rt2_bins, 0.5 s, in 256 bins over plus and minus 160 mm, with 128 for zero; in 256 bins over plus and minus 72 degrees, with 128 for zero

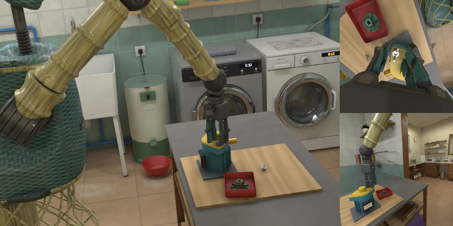R 682 86 174, -1 0 -100, -79 61 0, 40. Camera 629 -1586 934, -7 93 -36, 100 3 -9

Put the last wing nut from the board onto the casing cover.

0 163 132 147 125 110 187 164
